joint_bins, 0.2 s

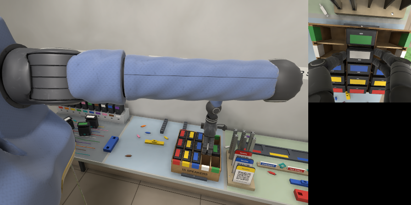R joints 66 88 -98 97 -59 -5 -68, 489 -759 112, 0 0 -100, -97 23 0, 73, tips 0 -48 177, 15 48 178, -15 48 178. Torso joints 920. Base. Camera -378 -494 923, 86 4 -51, 4 -100 -1

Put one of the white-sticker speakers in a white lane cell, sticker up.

127 127 127 127 130 128 128 97 128 128 128 128 128 128 128 128 128 128 128 128 128
